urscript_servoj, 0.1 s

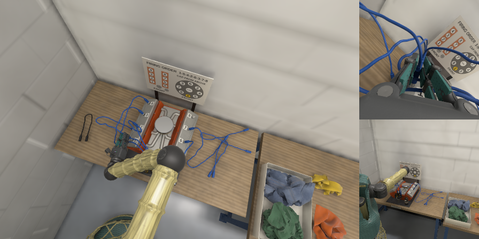R joints 95 33 38 116 -6 97 109, 773 -219 213, 95 -28 -11, -20 -86 47, 15. Torso joints 813. Base. Camera 387 -455 1303, 39 -11 -91, -13 -99 6
servoj([1.6529, 0.5690, 0.6680, 2.0177, -0.1011, 1.6980, 1.8969])
rq_move(220)
set_torso([0.813])
set_base([0.000, 0.000, 0.0000])

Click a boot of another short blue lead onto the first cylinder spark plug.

servoj([1.6448, 0.5711, 0.6635, 2.0124, -0.1067, 1.6969, 1.9026])
rq_move(254)
